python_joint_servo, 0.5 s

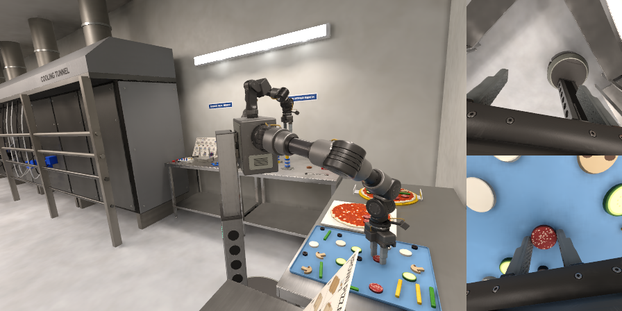R joints 82 69 -116 95 -56 -5 -66, 405 -536 17, 0 0 -100, 0 -100 0, 39. L joints -11 136 21 124 -65 38 147, 378 414 411, 0 0 -100, 0 -100 0, 110. Torso joints 846. Base. Camera -178 -1303 624, 8 98 -20, 99 -10 -8
right.servo_j([1.426, 1.212, -2.030, 1.651, -0.984, -0.095, -1.152])
right.gripper.move(0.039)
left.servo_j([-0.191, 2.367, 0.374, 2.172, -1.128, 0.669, 2.563])
left.gripper.move(0.110)
torso.move(0.846)
base.move(0.000, 0.000, 0.000)

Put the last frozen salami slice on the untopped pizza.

right.servo_j([1.502, 1.231, -2.025, 1.707, -1.061, -0.089, -1.116])
right.gripper.move(0.037)
left.servo_j([-0.186, 2.369, 0.373, 2.169, -1.131, 0.675, 2.558])
torso.move(0.844)
